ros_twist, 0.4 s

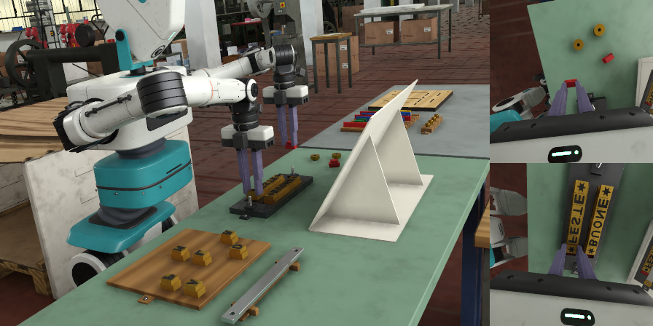R 375 -12 31, 0 0 -100, 99 -13 0, 24. L 380 275 79, 0 0 -100, 99 -13 0, 21. Camera 908 -1158 496, -41 86 -30, 91 40 -10

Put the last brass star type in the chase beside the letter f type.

right_twist: {linear: {x: -0.002, y: 0.003, z: -0.016}, angular: {x: -0.01, y: 0.00, z: -0.02}}
right_gripper: {position: 0.039}
left_twist: {linear: {x: 0.000, y: 0.000, z: 0.000}, angular: {x: 0.00, y: 0.00, z: 0.00}}
left_gripper: {position: 0.012}
